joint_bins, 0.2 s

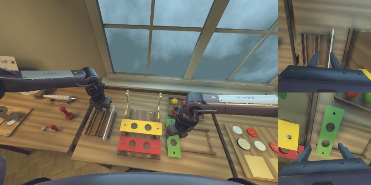R joints 89 53 -118 123 -65 -16 -36, 341 -202 106, 0 1 -100, 22 -97 -1, 88. L joints 97 40 -123 95 -61 3 -43, 488 218 121, 0 0 -100, -13 -99 0, 36. Torso joints 860. Base. Head 0 50. Camera 133 -1 727, 64 0 -77, 0 -100 0

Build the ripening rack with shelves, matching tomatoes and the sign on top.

122 128 127 114 135 128 159 204 128 128 128 129 128 128 128 83 127 128 128 128 128 128
